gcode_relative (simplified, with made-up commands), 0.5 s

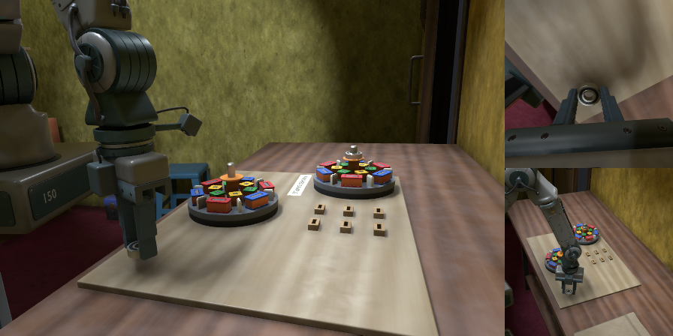R 385 -204 841, -1 1 -100, 76 -65 -1, 32. Camera 579 -613 1042, -10 96 -25, 99 9 -5

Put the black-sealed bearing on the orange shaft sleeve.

G91 G1 X29.2 Y62.6 Z77.5 A0.0 B0.0 C0.0 S0.0
